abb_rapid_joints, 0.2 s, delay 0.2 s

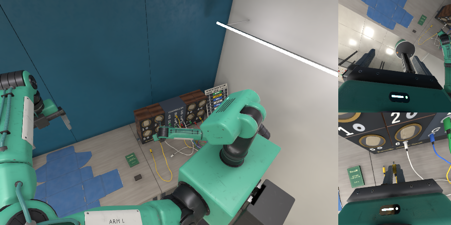R joints 29 22 -50 88 9 -79 65, 639 -170 140, 47 -16 -87, -33 -95 0, 11. L joints -18 137 33 87 134 -98 21, 528 399 780, 0 0 -100, 0 -100 0, 110. Torso joints 867. Base. Camera -34 391 1283, 50 -50 -70, -70 -71 1
T_ROB_R: MoveAbsJ [29.2,22.3,-49.8,88.4,9.3,-78.9,65.3], vmax, fine, tool0;
T_ROB_R: g_MoveTo 11.1;
T_ROB_L: MoveAbsJ [-17.9,136.7,33.1,86.9,133.9,-97.8,21.3], vmax, fine, tool0;
T_ROB_L: g_MoveTo 110.0;
Set_torso [866.8];
Set_base [0.0,0.0,0.0];

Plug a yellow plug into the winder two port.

T_ROB_R: MoveAbsJ [31.1,29.2,-45.9,94.2,16.5,-81.0,58.6], vmax, fine, tool0;
T_ROB_R: g_MoveTo 0.0;
T_ROB_L: MoveAbsJ [-18.0,136.8,33.0,86.8,133.9,-97.7,21.2], vmax, fine, tool0;
